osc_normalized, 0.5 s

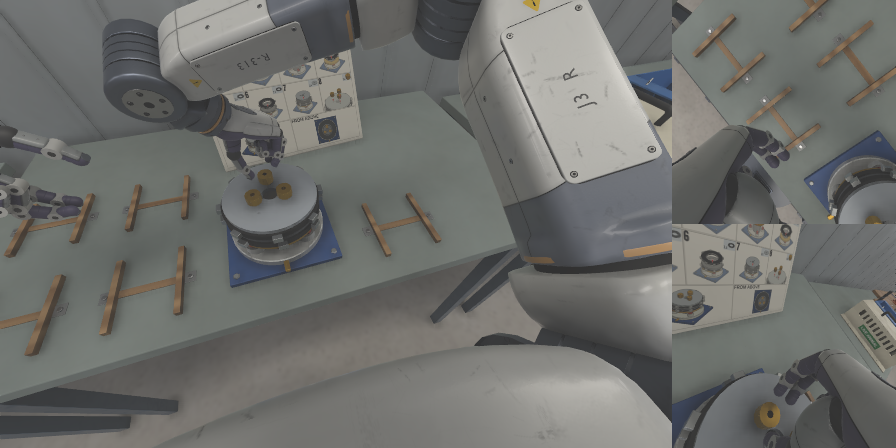R 520 0 166, 1 -1 -100, 54 -84 1, 36, tips 13 20 124, 24 72 125, 5 71 125, -10 42 57, -22 41 52. L 444 227 253, -1 -76 -64, 0 -64 76, 70, tips 15 -4 124, 24 -89 125, 6 -89 125, -10 -40 66, -21 -39 60. Base. Head -17 53. Camera 120 -22 476, 58 -18 -80, -30 -95 0

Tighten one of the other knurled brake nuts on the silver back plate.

[-0.062, 0.035, 0.052, -0.003, -0.001, 0.563, 0.24, 0.002, 0.007, -0.001, -0.001, -0.007, 0.001, 0.000, 0.000, 0.000, 0.001, -0.013, 0.024, 0.001, -0.007, 0.030, 0.000, 0.000, 0.000, 0.000, 0.000, 0.000, -0.45, 0.000, 0.000, 0.000, 0.000, 0.000, 0.000, 0.000, 0.000, 0.000, 0.000, 0.000, 0.000, 0.000, 0.000, 0.000, 0.000, 0.000, 0.000, 0.000, 0.000]
